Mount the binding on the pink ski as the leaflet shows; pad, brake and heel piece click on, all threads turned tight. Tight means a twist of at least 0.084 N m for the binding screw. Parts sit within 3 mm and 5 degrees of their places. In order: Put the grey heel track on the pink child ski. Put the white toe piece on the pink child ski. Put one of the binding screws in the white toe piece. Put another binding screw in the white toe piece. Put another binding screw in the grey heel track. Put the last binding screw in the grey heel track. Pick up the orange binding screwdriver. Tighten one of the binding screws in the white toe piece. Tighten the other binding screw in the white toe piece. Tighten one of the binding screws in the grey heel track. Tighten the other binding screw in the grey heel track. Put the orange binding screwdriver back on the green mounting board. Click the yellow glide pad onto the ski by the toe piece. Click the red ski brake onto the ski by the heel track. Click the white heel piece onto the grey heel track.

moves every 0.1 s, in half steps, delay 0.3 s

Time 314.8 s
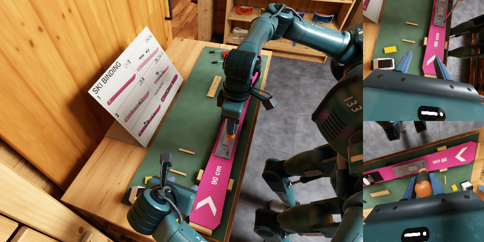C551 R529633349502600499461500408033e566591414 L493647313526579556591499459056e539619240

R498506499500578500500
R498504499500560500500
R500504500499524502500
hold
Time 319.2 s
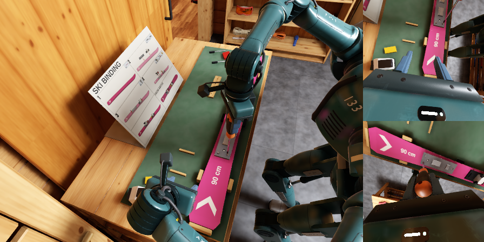C551 R529633349499600499473501596033e572577412 L493647313526579556591499459056e539619240

R500500500500392500500
R501500498500388500500
R500500500500388500500
R500500500500390500500
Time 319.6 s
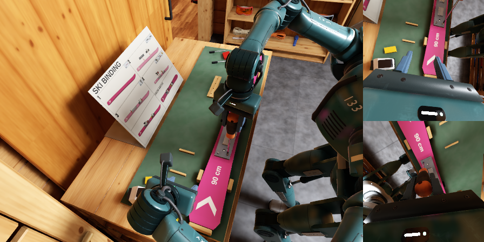C551 R529633349499600498411500546033e569583414 L494647313526579556591499459056e539619240

R503500499499390502500
R503500499499388502500
R502502501500396500500
R500508500500422500500
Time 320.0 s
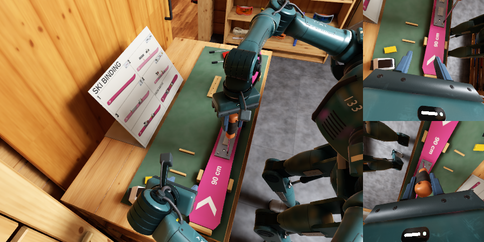C551 R529633349501600498406500465033e567588415 L493647313526579556591499459056e539619240

R500514500500448500500e498506499
R500510500500474500500
hold
hold
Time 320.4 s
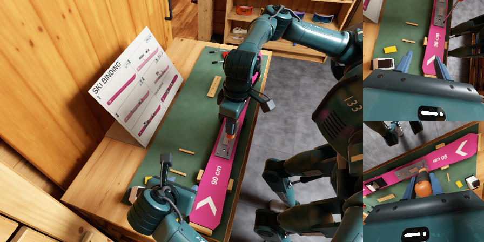C551 R529634349501600498454499411033e565592415 L493647313526579556591499459056e539619240

R498504499500544500500
R499504497500590500500
R498504499500608500500
R498506499500610500500
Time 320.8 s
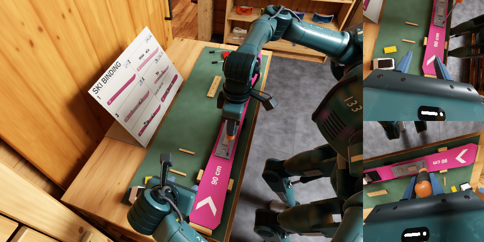C551 R530635349502600498464499407033e565592415 L494647313526579556591499459056e539619240

R498506499500612500500
R500506500500610500500
R499506502500610500500
R499506502500610500500e510476498
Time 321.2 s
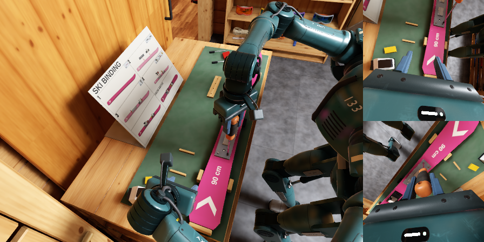C551 R529635349501600498412500453033e566589415 L494647313526579556591499459056e539619240

R497506501500612500500
R498506499500612500500
R500506500500610500500
R500506500500608500500
